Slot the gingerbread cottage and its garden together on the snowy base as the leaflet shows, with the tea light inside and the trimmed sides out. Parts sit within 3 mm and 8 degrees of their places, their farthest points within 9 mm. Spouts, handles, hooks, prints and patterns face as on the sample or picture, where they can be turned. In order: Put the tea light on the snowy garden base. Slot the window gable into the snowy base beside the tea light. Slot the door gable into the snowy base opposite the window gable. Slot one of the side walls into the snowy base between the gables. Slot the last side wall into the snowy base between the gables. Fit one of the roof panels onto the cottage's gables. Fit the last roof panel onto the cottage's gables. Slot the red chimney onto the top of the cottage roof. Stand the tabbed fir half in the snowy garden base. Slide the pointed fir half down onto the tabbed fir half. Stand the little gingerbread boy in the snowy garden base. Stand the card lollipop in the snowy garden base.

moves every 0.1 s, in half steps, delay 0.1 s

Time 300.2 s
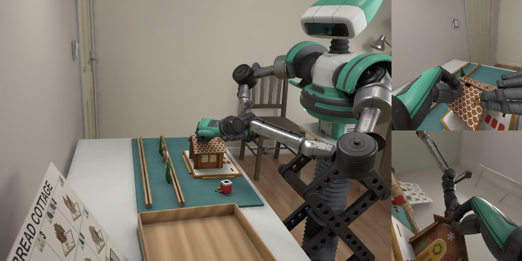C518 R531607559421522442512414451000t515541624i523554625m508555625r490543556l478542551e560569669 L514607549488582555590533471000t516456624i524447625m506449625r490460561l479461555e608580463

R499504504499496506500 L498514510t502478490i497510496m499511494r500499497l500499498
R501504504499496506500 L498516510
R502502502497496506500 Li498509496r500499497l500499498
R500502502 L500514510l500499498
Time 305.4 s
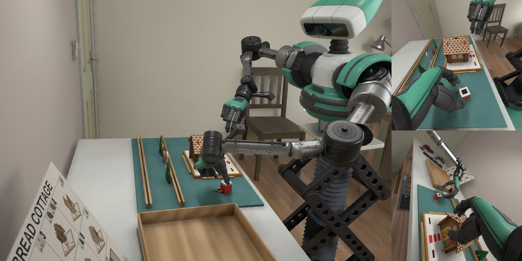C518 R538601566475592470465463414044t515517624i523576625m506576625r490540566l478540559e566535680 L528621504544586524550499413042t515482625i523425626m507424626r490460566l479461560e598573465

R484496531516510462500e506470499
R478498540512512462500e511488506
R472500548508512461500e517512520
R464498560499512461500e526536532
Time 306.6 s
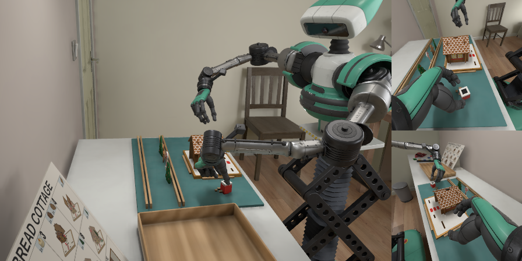C518 R517603606540585464441493420044t515517624i523576625m506576625r490540566l478540559e577544690 L528621504544587524549499413042t515482625i523425626m507424626r490460566l479461560e598573465

R477504534489498494500
R489502516
hold
hold
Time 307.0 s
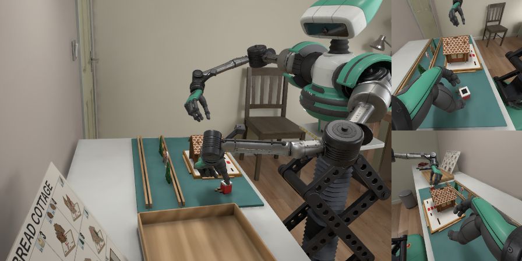C518 R512604614544579457442489420044t515517624i523576625m506576625r490540566l478540559e576546689 L528621504544587524549499413042t515482625i523425626m507424626r490460566l479461560e598573465

R502498498
hold
L502502502
L506510503
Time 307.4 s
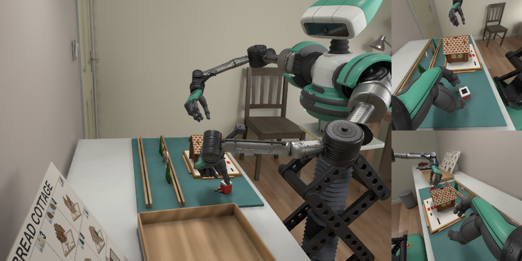C518 R512604614544579457442489420044t515517624i523576625m506576625r490540566l478540559e576546689 L528621504544587524549499413042t515482625i523425626m507424626r490460566l479461560e598573465

L509520506500498500500
L515530507
L517530509500498500500t500494500i500506500m500506500
L515524509500498500500
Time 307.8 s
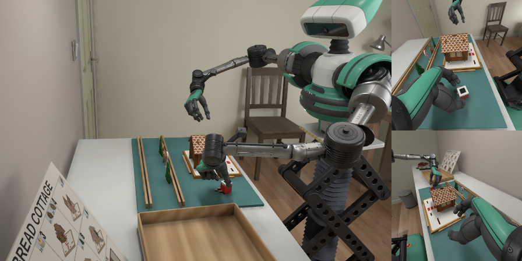C518 R512604614544579457442489420044t515517624i523576625m506576625r490540566l478540559e576546689 L529625505544587524550499413042t515482625i523425626m507424626r490460566l479461560e600575465

L507514505t500494500i500506500m500506500
Lt500494500i500506500m500506500
Lt500494500i500506500m500506500
Lt500494500i500506500m500506500
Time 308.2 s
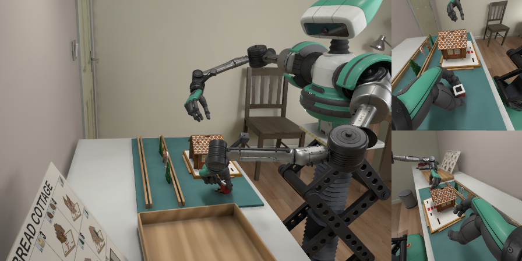C518 R512604614544579457442489420044t515517624i523576625m506576625r490540566l478540559e576546689 L531628506544587524551498414029t515475625i523431626m506431626r490460566l479461560e601576464

Lt500499500i500501500m500503500
Lt501494498i500503499m500502499l500500499
Lt501489497i499504499m500504498r500500498l500500498
Lt501486496i499506498m499505497r500500497l501500497
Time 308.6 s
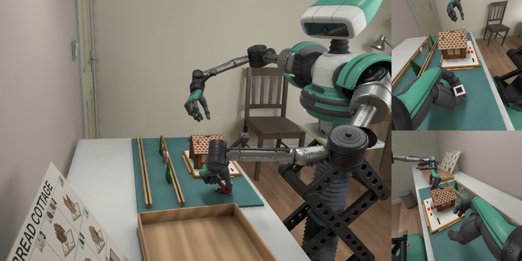C518 R512604614544579457442489420044t515517624i523576625m506576625r490540566l478540559e576546689 L531628506544587524551499414023t515473625i524435626m507435626r490460566l479461560e601576464

Lm499506497r500500497
Li499507498m499507498r500500497l501500497
L500492500m500506498r500500497
L500482500t501488497r500500497l500500497
